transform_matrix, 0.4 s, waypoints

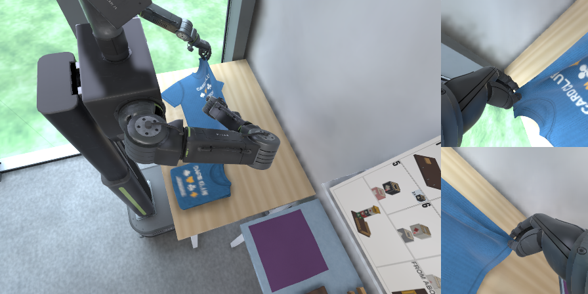R 414 1 929, 1 1 -100, 100 -1 1, 0, tips 15 38 101, 19 51 105, 3 51 105, -10 45 103, -23 46 92. L 419 435 929, 1 1 -100, -100 0 -1, 0, tips 15 -38 102, 19 -51 106, 4 -49 105, -11 -43 103, -24 -45 92. Base. Camera 110 -511 1803, 22 42 -88, 94 -32 9
right matrix: 0.008 1.000 0.006 0.414 1.000 -0.008 0.009 0.001 0.009 0.006 -1.000 0.929; gripper: 0.000; thumb: 0.015 0.038 0.101; index: 0.019 0.051 0.105; middle: 0.003 0.051 0.105; ring: -0.010 0.045 0.103; little: -0.023 0.046 0.092
left matrix: -0.004 -1.000 0.007 0.419 -1.000 0.004 0.006 0.435 -0.006 -0.007 -1.000 0.929; gripper: 0.000; thumb: 0.015 -0.038 0.102; index: 0.019 -0.051 0.106; middle: 0.004 -0.049 0.105; ring: -0.011 -0.043 0.103; little: -0.024 -0.045 0.092
base: 0.000 0.000 0.000

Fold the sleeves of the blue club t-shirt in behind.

right matrix: 0.010 1.000 0.021 0.377 1.000 -0.010 -0.004 -0.001 -0.004 0.021 -1.000 0.965; thumb: 0.016 0.058 0.090; index: 0.017 0.034 0.098; middle: 0.004 0.042 0.101; ring: -0.010 0.046 0.102; little: -0.023 0.047 0.092
left matrix: -0.013 -1.000 0.012 0.383 -1.000 0.013 -0.001 0.431 0.001 -0.013 -1.000 0.965; thumb: 0.017 -0.059 0.090; index: 0.017 -0.032 0.098; middle: 0.004 -0.040 0.101
